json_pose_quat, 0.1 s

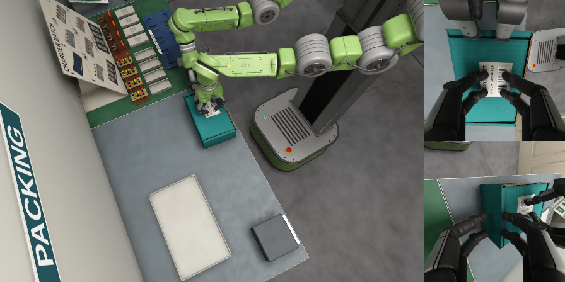R 563 -173 891, 13 61 -78, 11 78 62, 25, tips 18 -20 147, 18 21 147, -18 20 147, -18 -20 147. L 566 -69 907, 0 0 -100, -99 14 0, 22, tips 18 20 146, 18 -18 146, -18 -20 146, -18 19 145. Base. Camera 804 392 1886, -17 -32 -93, -87 50 -2
{"right": {"position": [0.563, -0.173, 0.891], "rotation": [0.046, 0.072, 0.941, 0.327], "gripper": 0.025, "thumb": [0.018, -0.020, 0.147], "index": [0.018, 0.021, 0.147], "middle": [-0.018, 0.020, 0.147], "ring": [-0.018, -0.020, 0.147]}, "left": {"position": [0.566, -0.069, 0.907], "rotation": [0.001, -0.656, 0.755, 0.000], "gripper": 0.022, "thumb": [0.018, 0.020, 0.146], "index": [0.018, -0.018, 0.146], "middle": [-0.018, -0.020, 0.146], "ring": [-0.018, 0.019, 0.145]}, "base": [0.000, 0.000, 0.000]}

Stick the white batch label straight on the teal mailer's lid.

{"right": {"position": [0.562, -0.173, 0.885], "rotation": [0.044, 0.073, 0.943, 0.322], "gripper": 0.010, "index": [0.018, 0.010, 0.144], "middle": [-0.018, 0.017, 0.146]}, "left": {"position": [0.566, -0.069, 0.897], "gripper": 0.007, "thumb": [0.018, 0.011, 0.143], "index": [0.018, -0.005, 0.141], "middle": [-0.018, -0.005, 0.141], "ring": [-0.018, 0.007, 0.141]}}
